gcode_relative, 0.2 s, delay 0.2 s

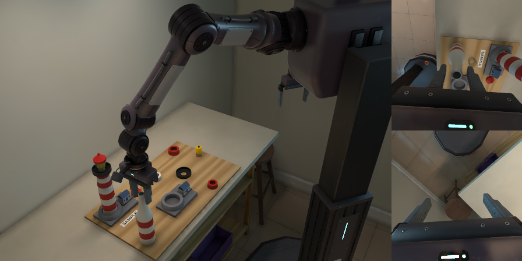R 369 -70 214, 0 0 -100, 0 100 0, 110. L -2 658 211, -1 0 -100, 79 61 -1, 43. Base. Camera -857 731 1021, 79 -23 -56, -30 -95 -2

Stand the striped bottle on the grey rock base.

T2 G91 G1 X0.0 Y0.0 Z0.0 A0.0 B0.0 C0.0 S9.2
